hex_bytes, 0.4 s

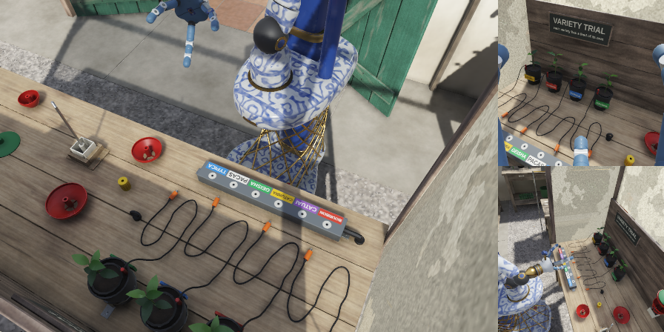R -170 539 723, -9 7 -99, -91 39 11, 142, tips 0 -82 147, 71 41 147, -71 41 147. Base. Camera 1805, -3 83 55, 100 4 0

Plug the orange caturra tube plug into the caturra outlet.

8008008008008008000008008008008008008008008008006A7B4C803
